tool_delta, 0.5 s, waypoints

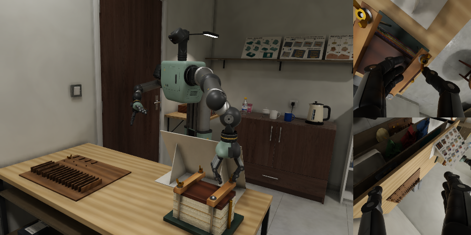R -275 391 1788, 14 56 -82, 62 -69 -37, 126, tips 0 -76 145, 23 74 147, 0 74 147, -23 74 147. L 203 410 877, 2 100 0, 100 -2 -3, 37, tips 0 30 146, 23 -25 146, 0 -25 147, -23 -26 147. Base. Camera 592, 1 21 98, 100 -4 0

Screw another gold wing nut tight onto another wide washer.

R501501500500500500500t500500500i500499500m500500500r500500500 L536487501500500498497t500497499i500500500m500500500r500499500 B500500499
